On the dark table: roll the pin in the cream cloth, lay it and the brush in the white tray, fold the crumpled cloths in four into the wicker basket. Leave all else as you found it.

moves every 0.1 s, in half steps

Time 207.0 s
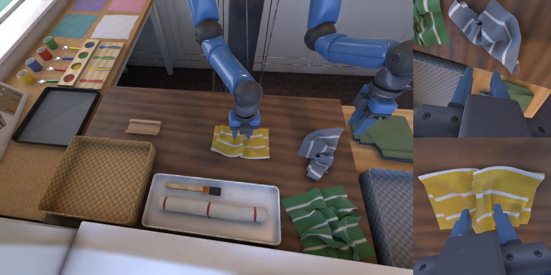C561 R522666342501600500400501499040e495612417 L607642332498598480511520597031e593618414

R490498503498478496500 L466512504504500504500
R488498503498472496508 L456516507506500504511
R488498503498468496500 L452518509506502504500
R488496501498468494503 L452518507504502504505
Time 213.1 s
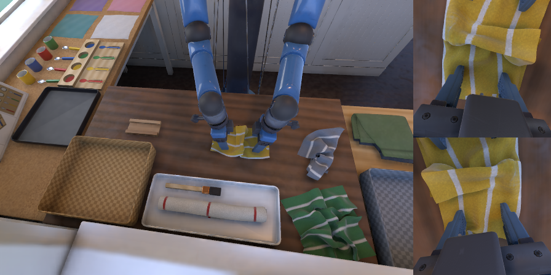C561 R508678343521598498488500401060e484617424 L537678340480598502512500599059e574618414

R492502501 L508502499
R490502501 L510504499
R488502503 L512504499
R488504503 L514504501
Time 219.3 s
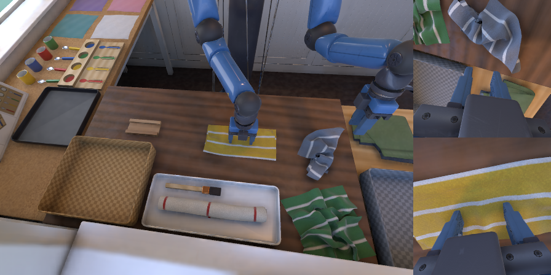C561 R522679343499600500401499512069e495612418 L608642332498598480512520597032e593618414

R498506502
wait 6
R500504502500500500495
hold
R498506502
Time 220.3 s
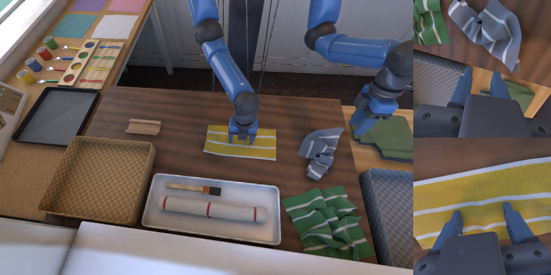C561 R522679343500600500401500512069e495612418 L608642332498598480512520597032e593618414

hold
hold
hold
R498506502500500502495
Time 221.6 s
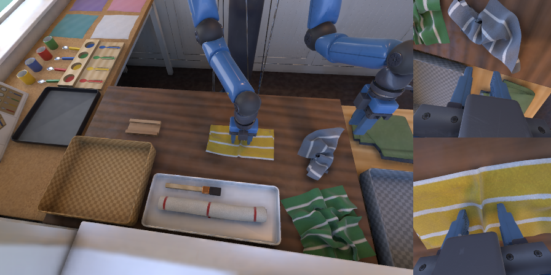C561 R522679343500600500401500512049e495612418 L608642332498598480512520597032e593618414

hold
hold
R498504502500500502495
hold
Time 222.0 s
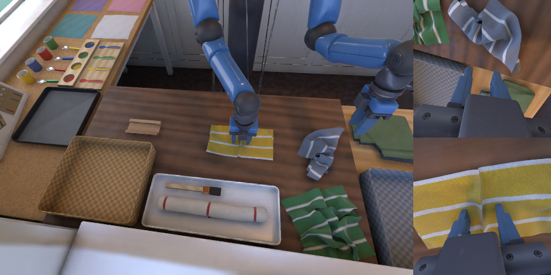C561 R522679343499600500401499512045e495612418 L608642332498598480512520597032e593618414

R498506502500500500497
hold
hold
R498508502
R498508502502500502497
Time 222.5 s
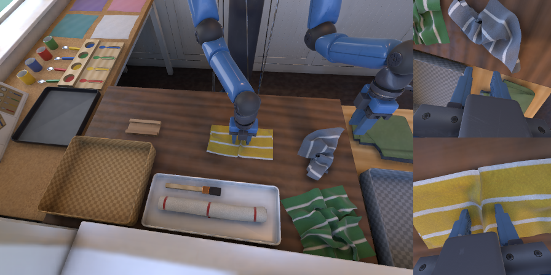C561 R522679343500600499401500512042e495612418 L608642332498598480512521597032e593618414

hold
hold
R498506502
R498506502500500500495
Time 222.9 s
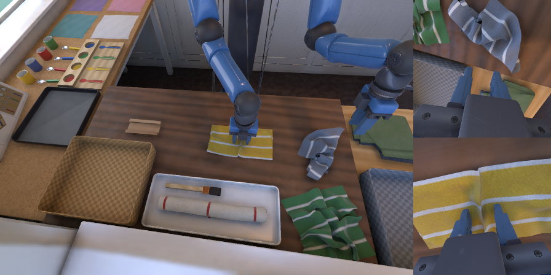C561 R522679343500600500401500512035e495612418 L608642332498598480512520597032e593618414

hold
R498506502500500500497
hold
R498508502502500502496
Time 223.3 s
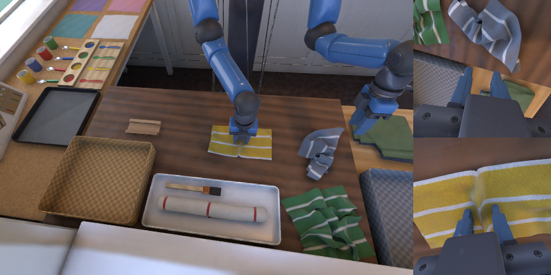C561 R522679343500600500401500512029e495612418 L608642332498598480512520597032e593618414

R498506502
hold
hold
R498506502500498500495
hold
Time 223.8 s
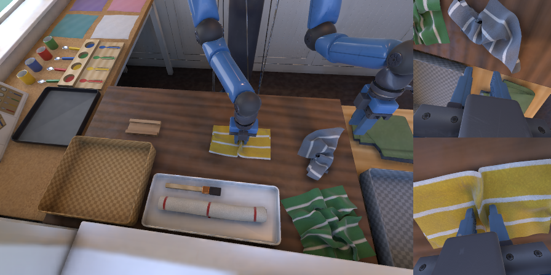C561 R522679343499600500401499512025e495612418 L608642332498598480512520597032e593618414

R498506502500500500497
hold
R498506502500500500497
hold
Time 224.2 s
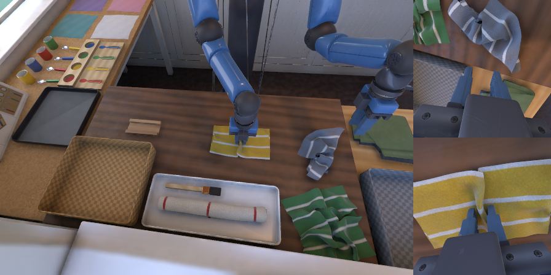C561 R522679343500600500401500512019e495612418 L608642332498598480512520597032e593618414

hold
hold
R498506502502500502495
hold
R500506502500500500497
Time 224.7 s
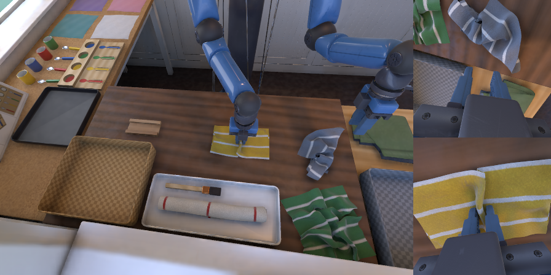C561 R522679343499600500401499512015e495612418 L608642332498598480512521597032e593618414

hold
R498506502500500500495
hold
R498506502502500500497
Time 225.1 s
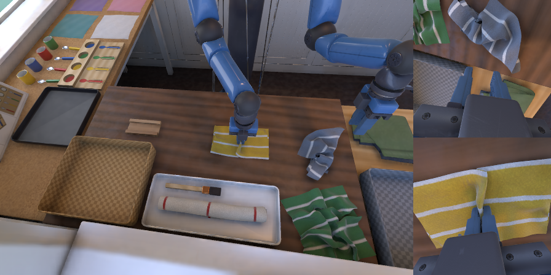C561 R522679343500600499401500512007e495612418 L608642332498598480512520597032e593618414

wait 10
R498504502
R498502502
hold
R500500502
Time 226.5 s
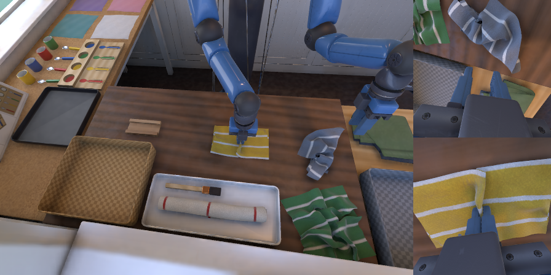C561 R522679343500600500401500512005e495612418 L608642332498598480512520597032e593618414

hold
R500498500
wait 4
R500496502
R500490502
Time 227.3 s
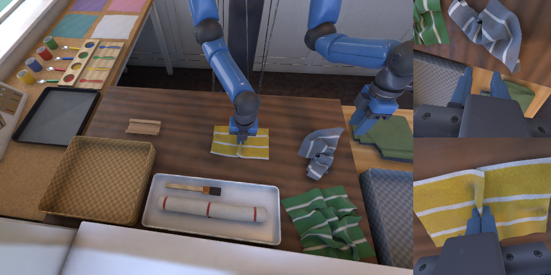C561 R522678343500600500401500512005e495612418 L608642332498598480512520597032e593618414

R500486500
R500484500
R500482500
R500482500
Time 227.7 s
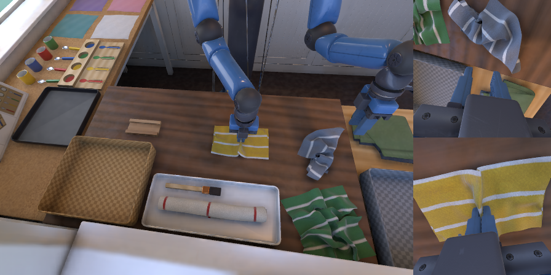C561 R522674343500600500401500512005e495612418 L608642332498598480512520597032e593618414

R500480500
R500482500
R500486500498500500500
R500490500
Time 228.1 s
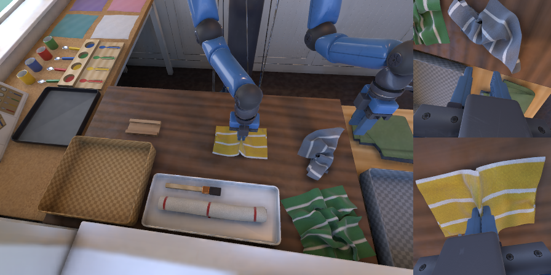C561 R522671343500600499401500512005e495612418 L608642332498598480512520597032e593618414

R500494502
hold
hold
hold
R500490500
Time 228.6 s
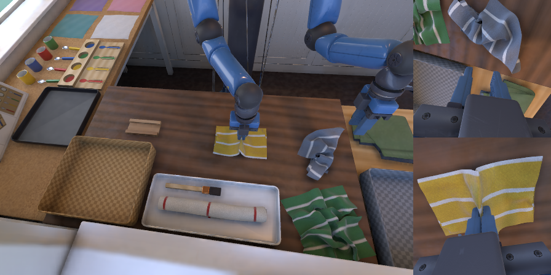C561 R522670343500600500401500512005e495613419 L608642332498598480512520597032e593618414

R500480500
R500468500
R500460500
R500456500502500500500
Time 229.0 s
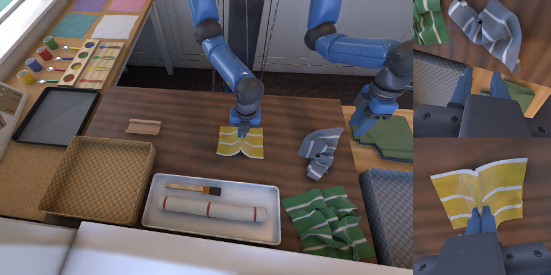C561 R522664343500600499401500512005e495612418 L608642332498598480512520597032e593618414

R500456500
R500456500
R500458500
R498460498498496500500
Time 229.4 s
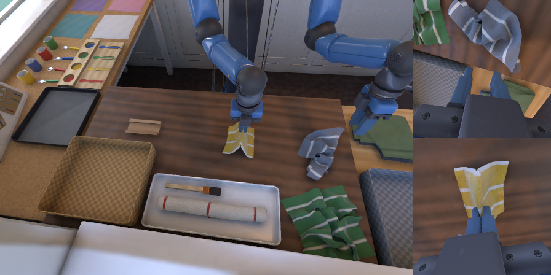C561 R522654343500600500401500512005e495611417 L608642332498598480512520597032e593618414

R496462496496492500500
R492470495492486503500
R487476491490480503500
R487476491488476503500
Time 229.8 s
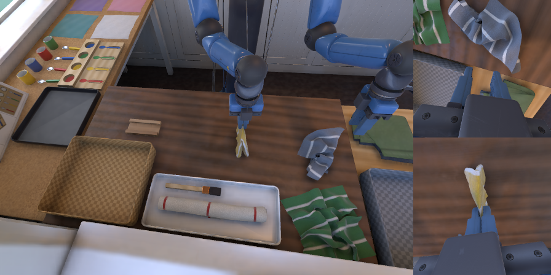C561 R521648342499600495400499501005e495612417 L608642332498598480512520597032e593618414

R487476491488476503500
R486480493490476505500
R484484493492476505500
R482490495494476506500
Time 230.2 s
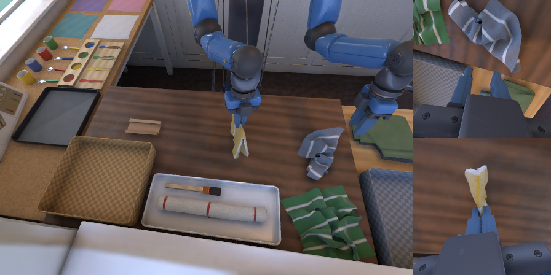C561 R517643340498599487402496483005e494613418 L608642332498598480512520597032e593618414

R478494497494476506500
R478494499496476506500
R478494499496474506500
R478494499497474508500
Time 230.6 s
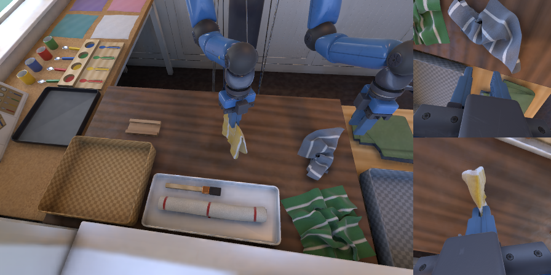C561 R513642339496598483407490465004e492614420 L608642332498598480512520597032e593618414

R478494499499476508500
R480494497498476506500
R480496497496474506500
R478494499496474506500
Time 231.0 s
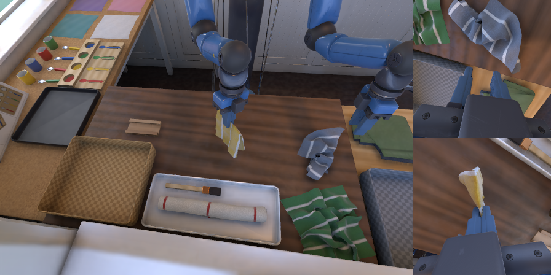C561 R508641339495598480416485448004e490615421 L608642332498598480512520597032e593618414

R478492499496476506500
R478494499499476508500
R478496499499474508500
R478494497496474506500
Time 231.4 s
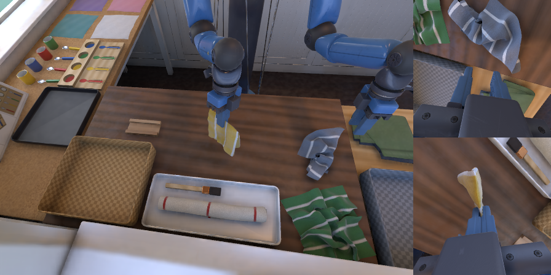C561 R503640339494597477429480433004e489616423 L608642332498598480512520597032e593618414

R480494497496476506500
R480494499496476506500
R478494499496474506500
R478494497497474508500
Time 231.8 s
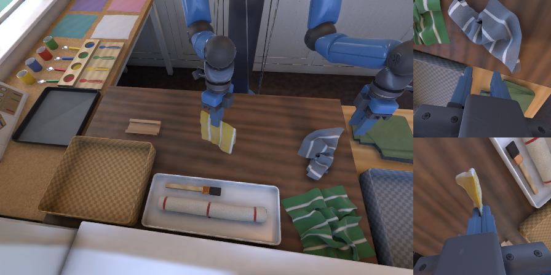C561 R498638338494596473444475421004e487617424 L608642332498598480512520597032e593618414

R480494497499476508500
R480494499498476506500
R480494499496474506500
R480494499496474506500
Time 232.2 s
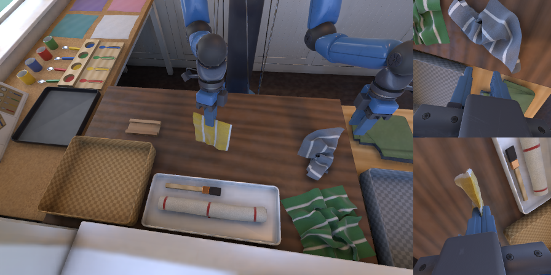C561 R494637338494595470462470413004e485617426 L608642332498598480512520597032e593618414

R478494499496476506500
R478494497497476508500
R480494497499476508500
R484496499498480506500
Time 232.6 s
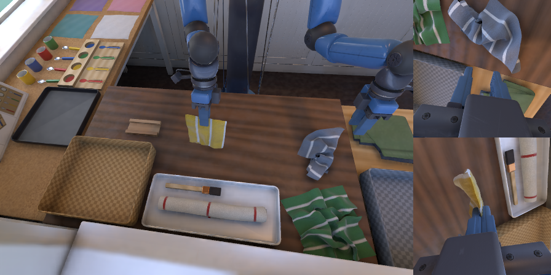C561 R489636337495594467480467408004e483618427 L608642332498598480512520597032e593618414

R490498499498486502500
R496498500498492502500
hold
R500498500500500500500
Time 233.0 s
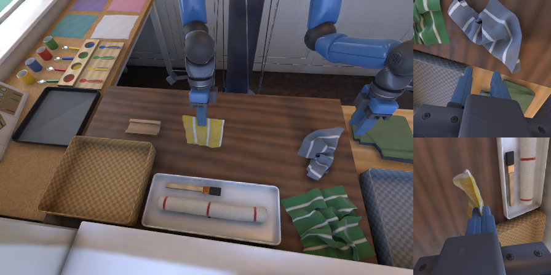C561 R488636337496594466487466407004e482618427 L608642332498598480512520597032e593618414

hold
hold
hold
hold
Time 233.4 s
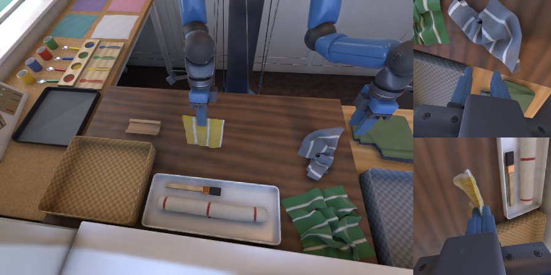C561 R488636337496594466487466407004e482618427 L608642332498598480512520597032e593618414

R490494499498500500500
R478488493496500500500
R465482488494500500500
R457480485492500501500
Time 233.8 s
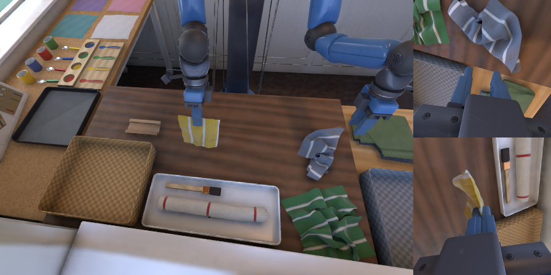C561 R483633336496593464487463408004e481618426 L608642332498598480512520597032e593618414

R461482487492500501500
R473486492
R486492497498500500500
hold
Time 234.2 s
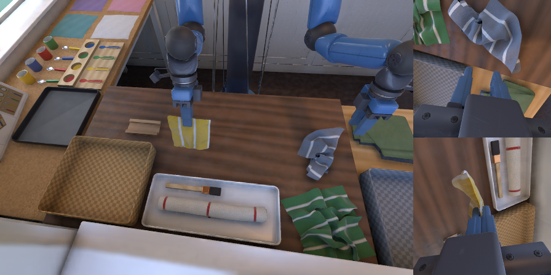C561 R477630334496592460487460409004e479618426 L608642332498598480512520597032e593618414

hold
hold
hold
hold
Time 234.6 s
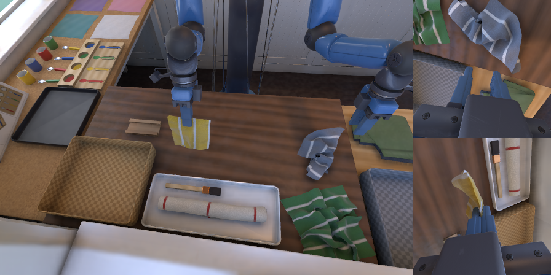C561 R477630334496592460487460409004e479618426 L608642332498598480512520597032e593618414

hold
B500499500
B502491500
B506479500
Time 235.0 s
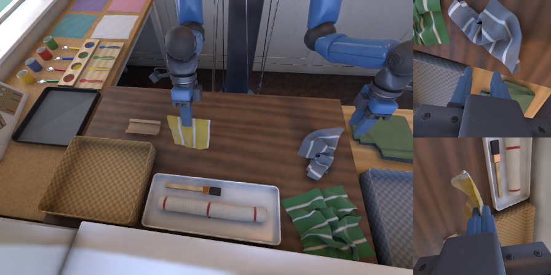C561 R476630334495592460487460409004e477618426 L607642332498598480512520597032e592618414

B510465500
B513454500
B515446500
B516442500
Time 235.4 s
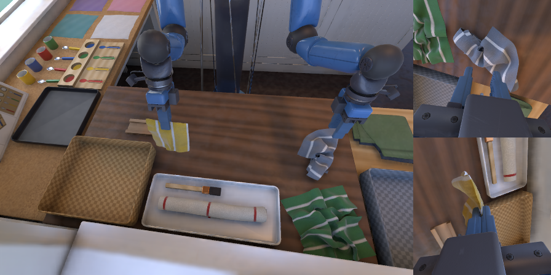C561 R457630331495592460487460409004e458618423 L588642329498598480512520597032e573618411

B516442500
B515444500
B514449500
B512457500
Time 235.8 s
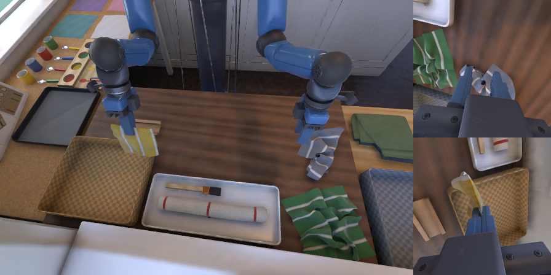C561 R431631327496592460487460409004e433618419 L562642325498598480512520597032e547618408

L502500500 B509467500
B506479500
B503492500
hold
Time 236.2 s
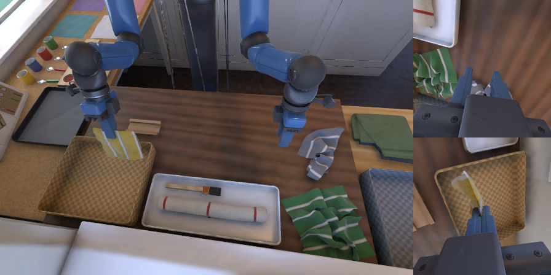C561 R419631325496592460487460409004e422618417 L550642323499598480512520597032e536618406

hold
hold
hold
hold
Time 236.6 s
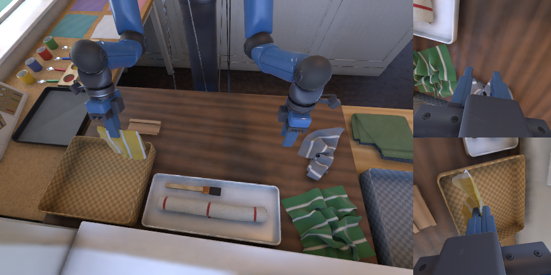C561 R422630326495592460487460409004e423618418 L553642324498598480511521597032e537618406

hold
hold
hold
hold
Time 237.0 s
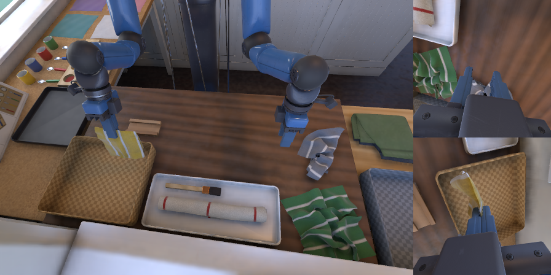C561 R420631325496592460487460409004e422618418 L551642323498598480512520597032e537618406

hold
hold
hold
hold
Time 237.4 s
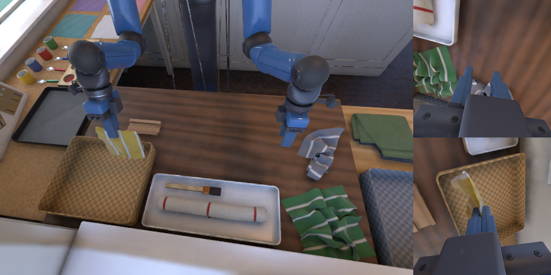C561 R421631325496592460487460409004e423618418 L552642324498598480512520597032e537618406

hold
hold
hold
hold
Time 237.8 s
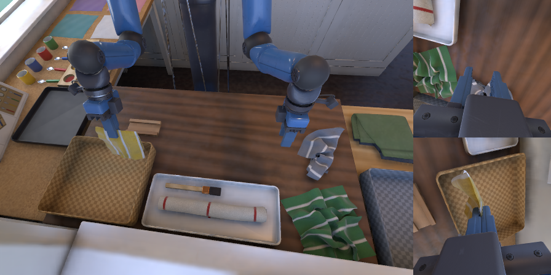C561 R421631325496592460487460409004e422618418 L552642324498598480512520597032e537618406

hold
hold
hold
hold
